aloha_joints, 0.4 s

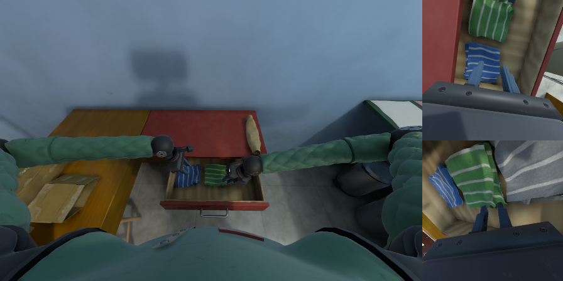R joints 67 52 -115 130 48 -39 94, 437 -86 689, 1 50 -87, -7 -87 -50, 23. L joints 61 57 -94 136 61 -63 -10, 462 123 785, 0 -33 -94, -100 1 0, 39. Torso joints 683. Base. Head 0 52. Camera 136 0 1435, 62 0 -79, 0 -100 0
[1.060, 0.992, -1.637, 2.372, 1.067, -1.100, -0.171, 0.35, 1.166, 0.903, -2.009, 2.264, 0.835, -0.681, 1.636, 0.20, 0.683, 0.000, 0.000, 0.000, -0.001, 0.900]

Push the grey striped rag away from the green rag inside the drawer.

[1.060, 0.993, -1.637, 2.373, 1.068, -1.101, -0.170, 0.36, 1.244, 0.886, -2.024, 2.323, 0.876, -0.936, 1.711, 0.27, 0.682, 0.000, 0.000, 0.000, 0.001, 0.899]
